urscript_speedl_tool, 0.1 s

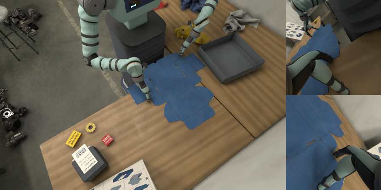R -44 853 443, -11 99 5, 54 10 -83, 81, tips 13 -11 103, 18 87 105, 3 90 106. L 235 852 770, 2 99 12, 67 -10 73, 81, tips 13 10 103, 18 -89 104, 4 -88 105. Base. Camera 1710, -6 89 45, 100 6 0

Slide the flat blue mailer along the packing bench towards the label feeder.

speedl(in_tool([0.013, 0.001, -0.004, 0.00, 0.00, 0.00]), a=5) # right
rq_move(0) # right
set_thumb([0.000, 0.000, 0.000]) # right
set_index([-0.003, 0.011, 0.002]) # right
set_middle([0.000, 0.000, 0.000]) # right
speedl(in_tool([-0.002, 0.011, 0.002, 0.00, 0.00, 0.00]), a=5) # left
rq_move(0) # left
set_thumb([0.000, 0.000, 0.000]) # left
set_index([0.000, 0.000, 0.000]) # left
set_middle([0.000, 0.000, 0.000]) # left
set_base([0.000, -0.043, 0.00])
